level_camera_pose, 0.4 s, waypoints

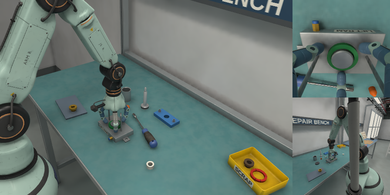R -111 692 847, 0 100 0, -17 0 99, 66, tips 0 -41 146, 36 21 147, -35 21 146. Base. Camera 1591, 2 55 83, 100 -3 0
R472673462500600500483500599066t500500500i500500500m500500500 B500500500

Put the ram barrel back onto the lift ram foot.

R473645464500600500483500599066t500499500
